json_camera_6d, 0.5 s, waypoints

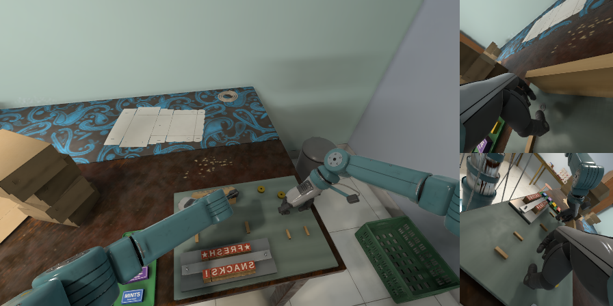R 205 192 697, 0 70 72, -97 17 -17, 17, tips 16 25 107, 17 69 108, 6 44 74. L -116 215 699, -1 70 71, 85 38 -37, 16, tips 17 -25 106, 17 -69 108, 6 -43 74. Base. Camera 1421, 0 -70 -72
{"right": {"position": [0.205, 0.192, 0.697], "rotation": [0.236, 0.696, -0.679, -0.972, 0.167, -0.167], "gripper": 0.017, "thumb": [0.016, 0.025, 0.107], "index": [0.017, 0.069, 0.108], "middle": [0.006, 0.044, 0.074]}, "left": {"position": [-0.116, 0.215, 0.699], "rotation": [0.529, -0.604, 0.596, 0.849, 0.381, -0.366], "gripper": 0.016, "thumb": [0.017, -0.025, 0.106], "index": [0.017, -0.069, 0.108], "middle": [0.006, -0.043, 0.074]}, "base": [0.000, 0.000, 0.000]}

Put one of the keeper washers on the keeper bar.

{"right": {"position": [0.248, 0.158, 0.743], "rotation": [-0.420, 0.650, -0.633, -0.908, -0.305, 0.288], "gripper": 0.017, "thumb": [0.016, 0.024, 0.107], "index": [0.017, 0.069, 0.108], "middle": [0.006, 0.043, 0.073]}, "left": {"position": [-0.115, 0.216, 0.700], "rotation": [0.529, -0.605, 0.596, 0.849, 0.384, -0.364], "gripper": 0.017, "thumb": [0.018, -0.025, 0.106], "index": [0.018, -0.070, 0.108], "middle": [0.006, -0.044, 0.074]}, "base": [0.000, 0.000, 0.000]}
